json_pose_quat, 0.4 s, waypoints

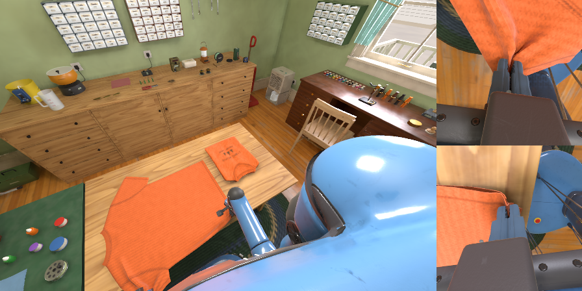R 314 -253 35, 0 1 -100, -97 -26 0, 4. L 184 237 43, 11 0 -99, 0 -100 0, 7. Base. Head -29 49. Camera 74 -37 946, 59 -32 -74, -48 -88 -1
{"right": {"position": [0.314, -0.253, 0.035], "rotation": [0.002, -0.794, 0.607, 0.002], "gripper": 0.004}, "left": {"position": [0.184, 0.237, 0.043], "rotation": [0.000, -0.999, 0.000, -0.053], "gripper": 0.007}, "base": [0.000, 0.000, 0.000], "head": [-0.500, 0.849]}

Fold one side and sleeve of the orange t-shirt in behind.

{"right": {"position": [0.309, -0.253, 0.034], "rotation": [0.002, -0.793, 0.609, 0.001], "gripper": 0.000}, "left": {"position": [0.177, 0.237, 0.043], "rotation": [-0.001, -0.999, 0.000, -0.044], "gripper": 0.008}}
